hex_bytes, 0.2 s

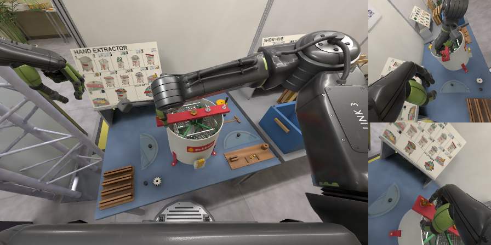R -77 359 320, -1 100 2, -26 -3 97, 32, tips 15 14 124, 15 80 125, 6 44 74, -10 40 66, -22 39 60. L -298 202 258, 0 100 0, -77 0 -64, 15, tips 15 -32 124, 23 -62 125, 6 -62 125, -10 -40 66, -22 -39 60. Base. Camera 1396, 0 77 64, 100 0 0

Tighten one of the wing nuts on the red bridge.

7FB7E27FE8227F3800A9D800800800800800800800800800800800800800800800800800800800800800D82800800800800800800800800800800800800800800800800800800
